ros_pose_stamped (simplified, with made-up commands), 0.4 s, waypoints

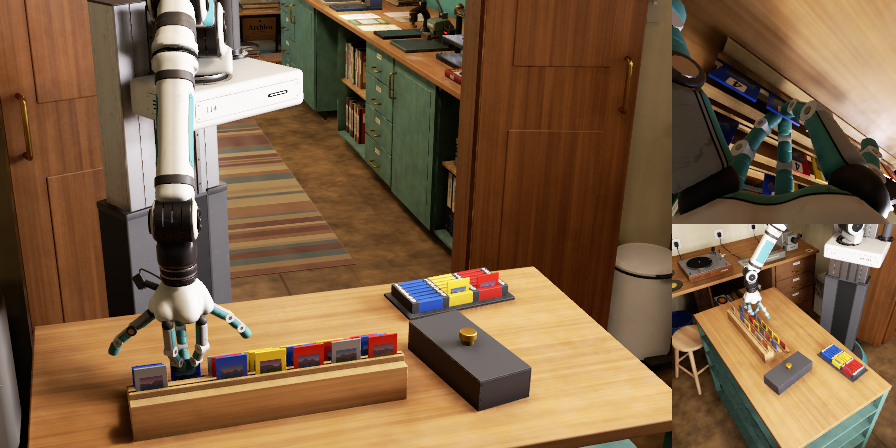R 504 -397 58, 0 0 -100, 74 67 0, 148, tips 0 -119 127, 7 -2 146, 69 95 129, -6 9 147, -9 -3 147. Base. Camera 1633 -1193 858, -65 66 -38, 72 70 0
pose: {position: {x: 0.5039, y: -0.3967, z: 0.0585}, orientation: {x: 0.403, y: 0.915, z: 0.001, w: 0.001}}
gripper: {position: 0.1484}
thumb: {thumb_x: 0.0000, thumb_y: -0.1187, thumb_z: 0.1270}
index: {index_x: 0.0074, index_y: -0.0024, index_z: 0.1458}
middle: {middle_x: 0.0689, middle_y: 0.0946, middle_z: 0.1294}
ring: {ring_x: -0.0057, ring_y: 0.0093, ring_z: 0.1468}
little: {little_x: -0.0094, little_y: -0.0035, little_z: 0.1467}
base: {forward: 0.0000, left: 0.0000, turn_left: 0.000}

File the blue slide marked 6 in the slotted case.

pose: {position: {x: 0.5047, y: -0.3929, z: 0.0779}, orientation: {x: 0.403, y: 0.915, z: 0.002, w: 0.001}}
gripper: {position: 0.1451}
thumb: {thumb_x: 0.0000, thumb_y: -0.1189, thumb_z: 0.1268}
index: {index_x: 0.0015, index_y: -0.0004, index_z: 0.1417}
middle: {middle_x: 0.0692, middle_y: 0.0948, middle_z: 0.1291}
ring: {ring_x: -0.0037, ring_y: 0.0043, ring_z: 0.1448}
little: {little_x: -0.0034, little_y: -0.0005, little_z: 0.1427}
